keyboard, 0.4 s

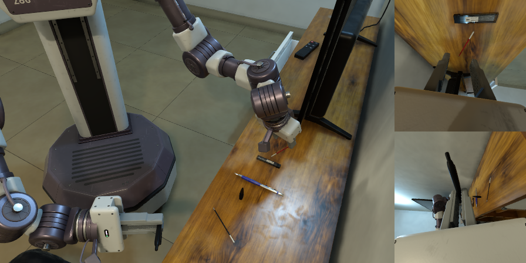R -64 535 281, 100 0 4, 1 94 -34, 8. L 256 603 575, 40 87 27, -64 6 77, 44. Camera 664, 0 70 71, 100 0 0

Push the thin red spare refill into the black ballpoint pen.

R> x8 L> d16 f3 w17 i3 e5
